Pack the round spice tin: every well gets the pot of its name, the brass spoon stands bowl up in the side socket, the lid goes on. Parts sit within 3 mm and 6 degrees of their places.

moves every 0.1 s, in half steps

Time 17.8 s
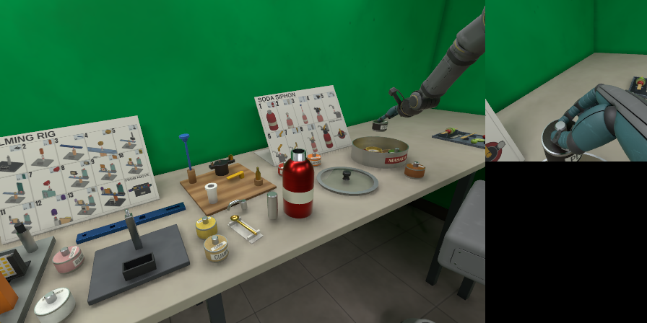C523 R636567483451563561577499563002t513529604i513552605m505537554e633487379

R411504405
R402504415
R410514427
R427530442
R450534461
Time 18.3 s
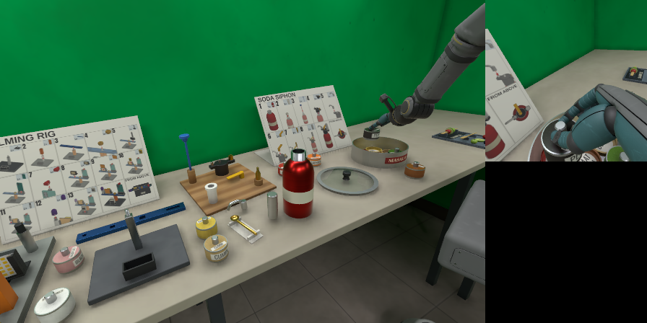C523 R618569465451563560577500563003t513529604i513552605m505538553e624482369

hold
hold
hold
hold
R500500500
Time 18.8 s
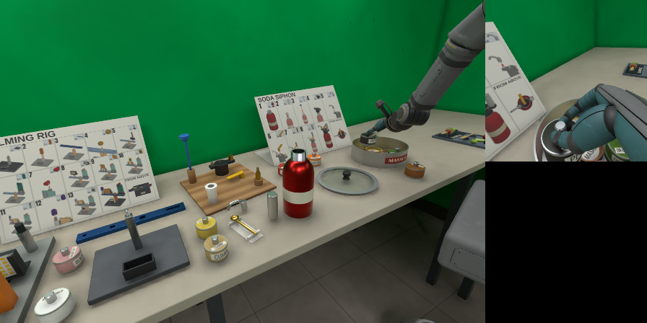C523 R615572463451563560577500563003t513529604i513552605m505538553e622483370

R500502500
R496506500
R492514502
R492526502
R496542502
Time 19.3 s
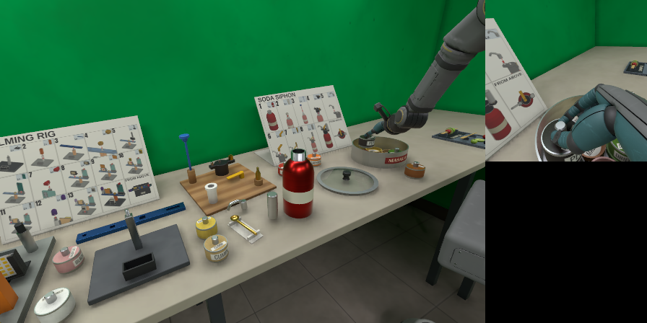C523 R613575463451563560577500563003t513529604i513552605m505538553e621484371

R500558500
R500566500
R500560500
R500548500
R500534500
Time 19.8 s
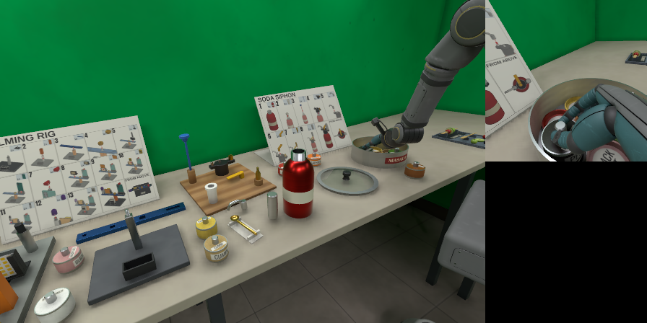C523 R613587463451563560577500563003t513529604i513552605m505538553e617491379

R500524500t501507498i501492498
R500514500t500502499i500497499
Rt500499500i500501500
Rt500499500i500501500
Ri500501500
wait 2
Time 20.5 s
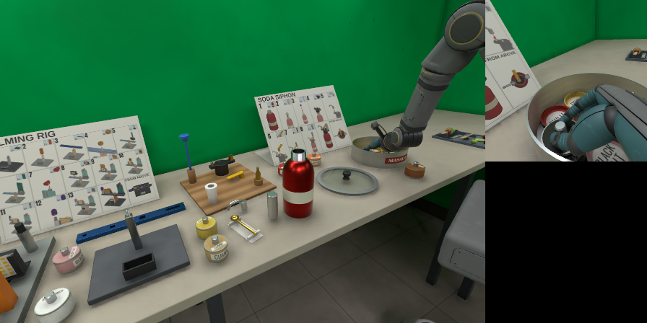C523 R613590463451563560577500563006t512527604i513554605m505538553e616493381

R500472500t500494500i500505500m500500501
R494448500500498500500t501491500i500506500m500498503
R458446492500490500500m500500505
R419466482500482500500t500496500m500500505
R385484474500476500500m500500505
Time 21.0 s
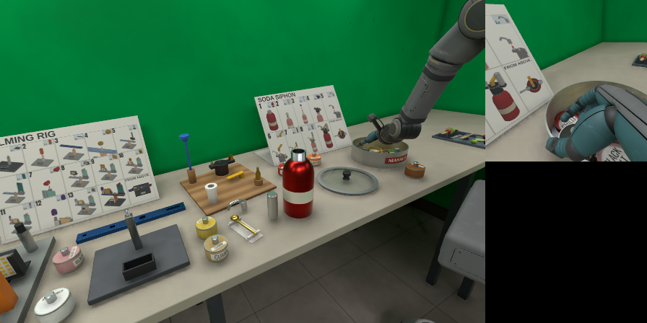C523 R605582461447563557573499568016t513519604i513560605m505537558e618488376

R373494471500474502500m500500504
R369498471500472502500m500499503
R369500471500472502500m500500502
R369500471500472500500
R369500471500474500500
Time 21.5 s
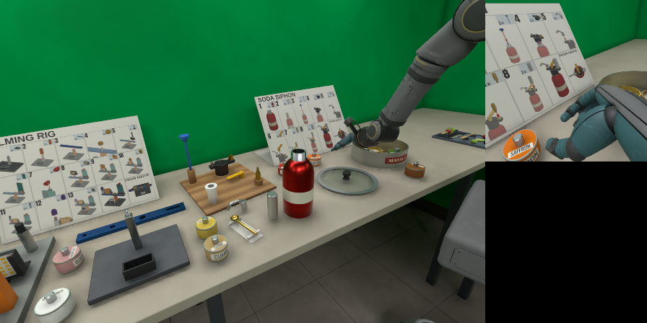C523 R578582455437563546559500581017t513519604i513560605m506537562e612489372

R367500471500472502500
R367500471500472502500
R369500471500472502500
R371498471500474502500e461522488
R385498474500476502500
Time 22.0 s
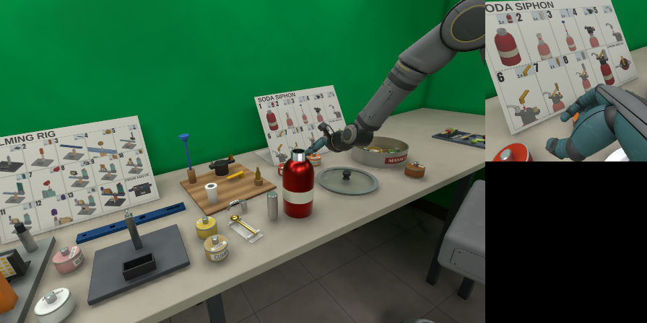C523 R552582449429562534544500590017t513519604i513560605m506537562e604493371

R405498479500480500500
R441500487
R470500492500494500500
hold
hold
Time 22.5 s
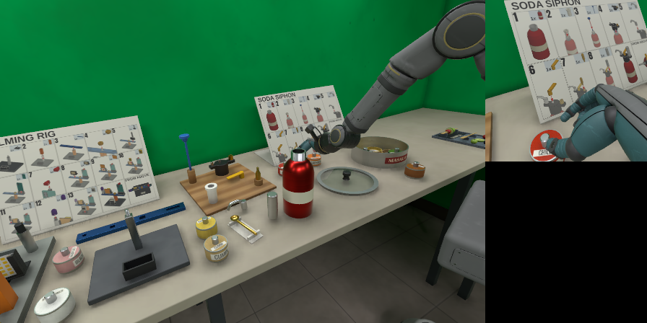C523 R540582445427562528535500594017t513519604i513560605m506537562e600495369

hold
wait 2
R487522511
R475542519502498502500t500502500i500498500
R467550520t500503500i500497500
R471540516t500501500i500499500
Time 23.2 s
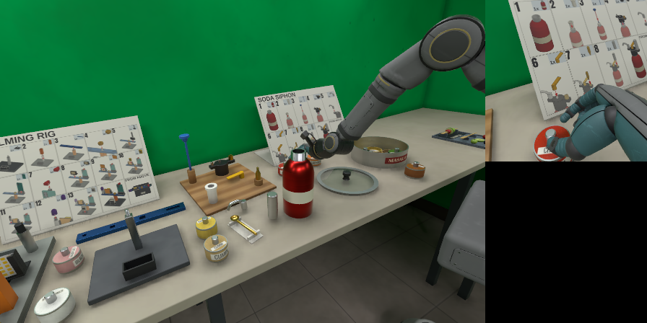C523 R536587448426561528535500594015t513520604i513558605m506537562e597500372

R477526509500500500500t500504500i500495500
R486516505
Ri500495500
R498504502t500503500i500495500
Rt500503500i500495500
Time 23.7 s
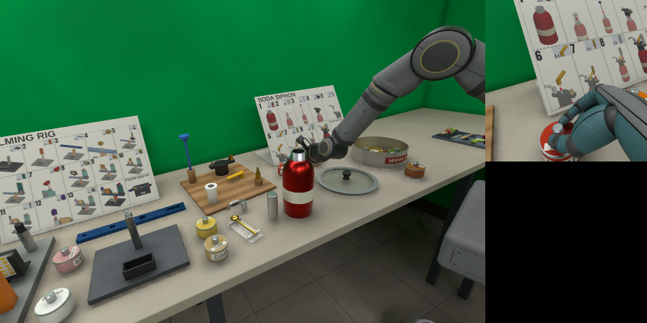C523 R533591449426561528535500594007t513525604i513552605m506537562e594505374

Rt500503500i501495500
Rt500499500i500499500
Rt500504499i501495498
R500484500500502500500t500509498i501491497m500500497
R502456500500504500500t501511497i502489496
R512426505500510500500t501511497
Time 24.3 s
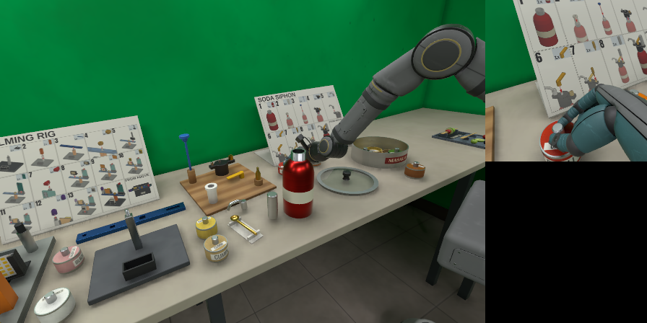C523 R533589449426561528536500593004t513526604i513549605m506537560e595503372

R532400510500520500500t502512496i502489496m500500497
R557398517500526500500
R585412527500530500500t501511497m500500497
R606436534500530500500m500500497
R620458541500530500500
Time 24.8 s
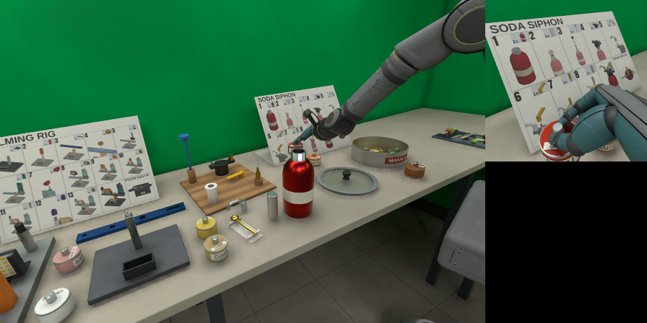C523 R546570453432561540551500586004t513526604i514549605m506537556e601492364

R626476541500530500500
R628488543500530500500m500500498
R628496543500532500500
R630498543500532500500
R630498543500532500500
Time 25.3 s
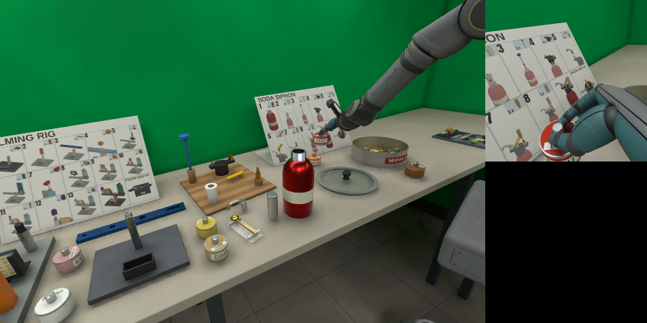C523 R572567462442561554569500573004t513526604i514549605m506537553e608488365

R630500543500530500500
R630500543498530500500
R628500543498530500500
R628500543500532500500
R626504541500532498500t502511497m500501499
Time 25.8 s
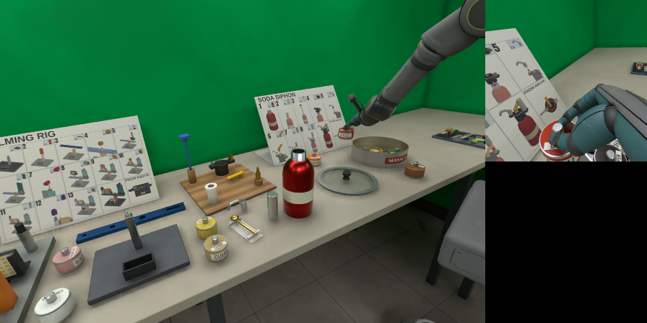C523 R597567471454562564581501558004t513526604i514549605m506537553e612487369

R614514538500528498500
R592528531500524500500
R563532521500518500500
R534524510500512500500
hold
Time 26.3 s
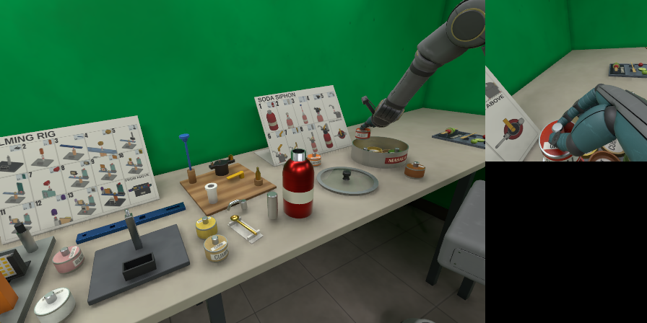C523 R618572478467562571591500542004t513526604i514549605m506538552e612491375

hold
hold
hold
R500522502
R498546502
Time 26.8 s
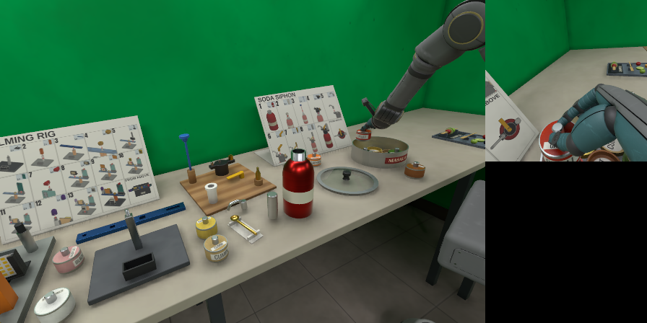C523 R618574478468562572591500541004t513526604i514549605m506538552e611492376

R500566502
R500572500
R500562500
R500550498
R500534500
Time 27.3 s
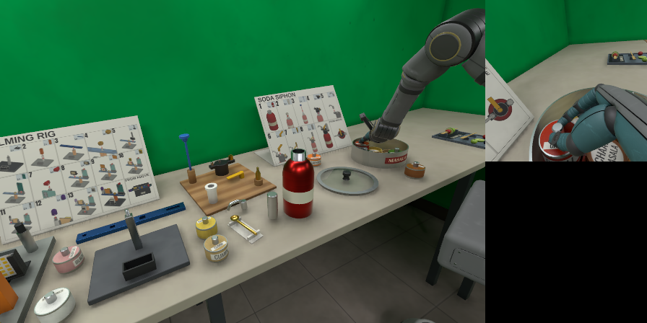C523 R618587478468562572591500541004t513526604i514549605m506538552e609499383

R500524500t502509498i501492498
R500514500t500503499i500497499
Rt500499500i500501500
Rt500498500
Rt500498500i500501500
Ri500501500
hold
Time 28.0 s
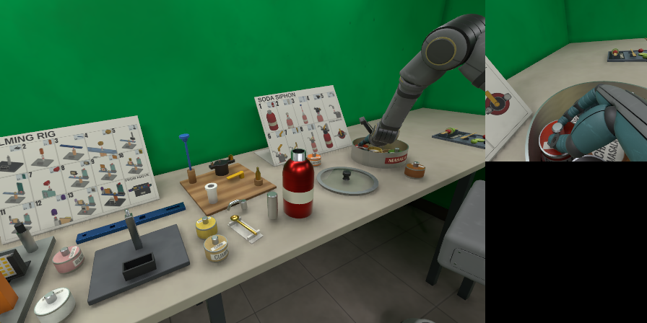C523 R618590478468562572591500541008t513524604i513552606m506538552e608501384

Rt500501500
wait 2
R500468500t500496500i500506500m500500501e499482484
R500436500500498500500t500495500i500508500m500500502e506462466
R494398496500492500500m500498506
R487378489500486500500m500499507
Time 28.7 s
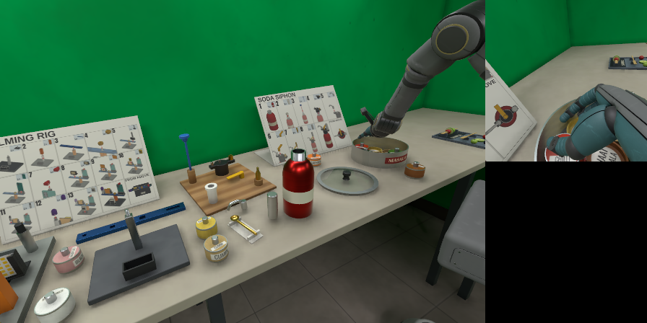C523 R617578477466562571590500543015t513520604i513559606m506537557e609496380

R469372476500482500500i499501500m500499506
R452376463500480500500m499500504
R433392450500480500500
R417408439500480500500
R404430431500480500500
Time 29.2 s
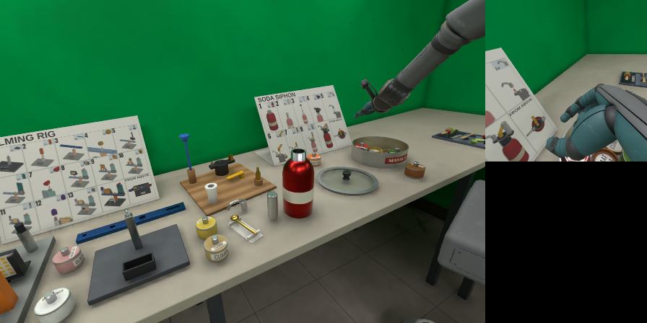C523 R605555468456561566583500555016t513520604i513559606m505536562e618482363

R396446424500480500500
R390462420500478500500m500500501
R388474418500478500500
R386482416500480500500
R386490416498480500500
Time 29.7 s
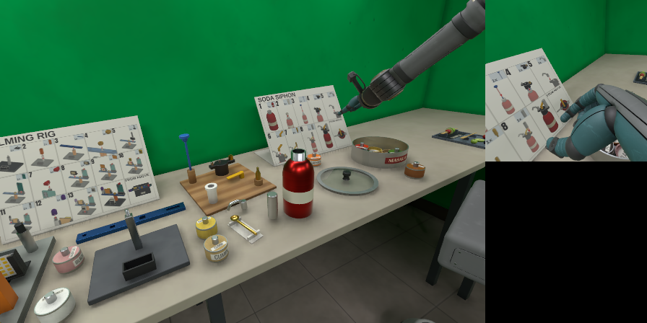C523 R581548451447561559574499567016t513520604i513560606m505536562e624477352

R386494416498480500500
R386498418500478500500
R384500418500478500500
R384500416500480502500
R384500416500480502500
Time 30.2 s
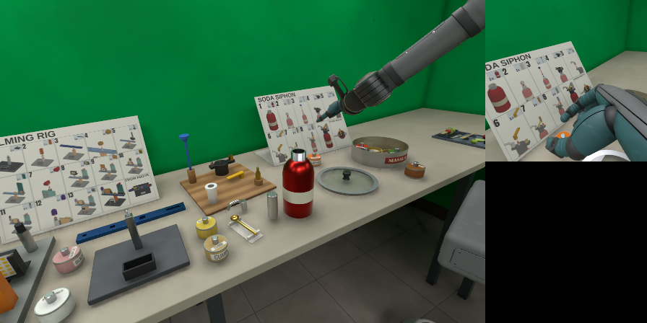C523 R559548435440562551565500576016t513520604i513560606m505536562e622477349

R386500416500480500500
R386500416500478500500
R384500416498478500500
R384500418498478500500
R384500418500480500500
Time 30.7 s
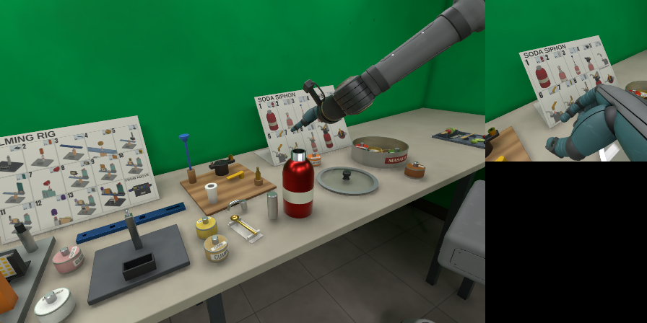C523 R535548416433562541552500585016t513520604i513560606m505536562e615479347

R386500418500480502500
R386500416500480502500e447526481
R386502416500478502500
R386504416500478500500
R386512418500478500500
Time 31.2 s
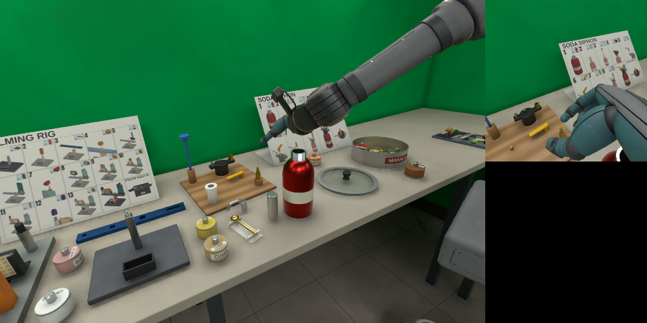C523 R508548397427562530538500592016t513520604i513560606m505536562e603485344

R388518418500480500500
R390530420500480500500
R392542422500478502500
R400562428500478502500
R409580435500478502500
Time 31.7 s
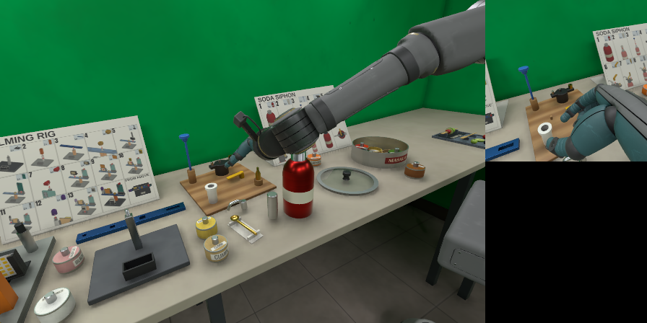C523 R485557380424562519524500597016t513520604i513560606m505536562e589497342

R425600446500478500500
R442614459500480500500e449584483
R463614476500482502500
R481600487500484502500
R492566496
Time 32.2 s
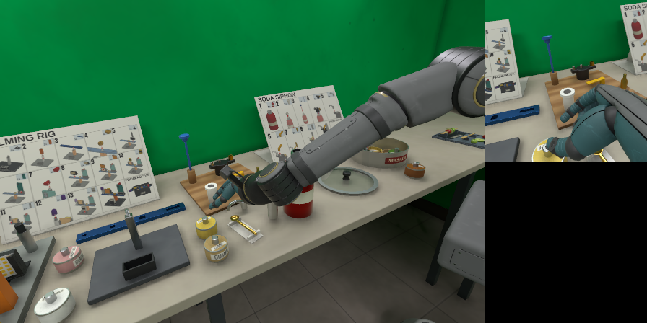C523 R475579372422561509511499599016t513520604i513560606m505536562e579513339

R498534500498494500500
hold
R502502502
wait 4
R502498502
hold
hold
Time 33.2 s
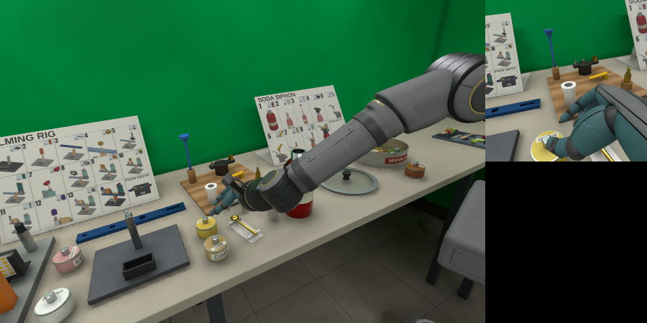C523 R475582372422562507510500600016t513520604i513560606m505536562e578515339

R488522507
R475544511i500499500
R467552512t500504499i501494499m500501499
R470542508t500502500i500497500m500501500
R478526505t500504500i500495500
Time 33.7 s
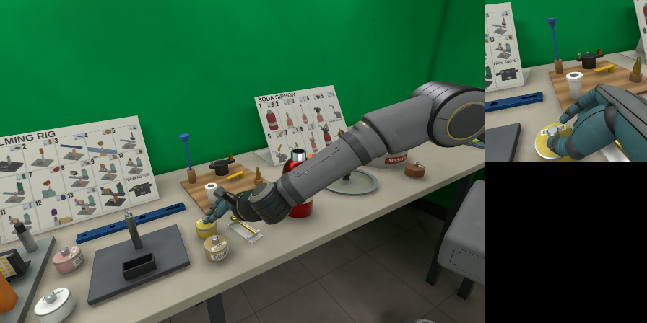C523 R469589374422562508510500600012t513522604i513556605m505537562e575525341

R486514503i500496500m500500501
Rt499503500i500495500
R498502502t499503500i500495500
Rt499504500i500495500
Rt500504500i500495500
